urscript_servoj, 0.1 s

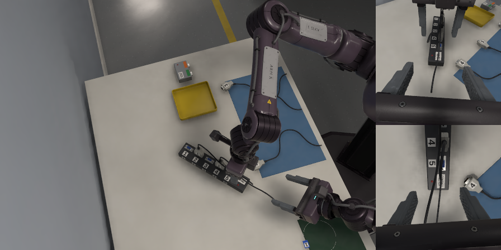R joints -45 136 42 95 -74 29 33, 511 -312 115, 1 0 -100, -99 -16 -1, 66. L joints 96 24 -99 97 -23 14 -93, 499 -173 147, 6 -86 -50, -100 -7 0, 76. Torso joints 648. Camera 900 -115 1236, -33 -33 -88, -61 79 -7
servoj([-0.7771, 2.3681, 0.7348, 1.6603, -1.2936, 0.5066, 0.5677]) # right
rq_move(103) # right
servoj([1.6727, 0.4258, -1.7241, 1.6867, -0.4011, 0.2443, -1.6238]) # left
rq_move(79) # left
set_torso([0.648])

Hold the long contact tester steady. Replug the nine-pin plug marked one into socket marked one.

servoj([-0.6898, 2.3993, 0.6574, 1.6189, -1.3118, 0.5873, 0.1749]) # right
rq_move(110) # right
servoj([1.6633, 0.3982, -1.7267, 1.6626, -0.3970, 0.2383, -1.6263]) # left
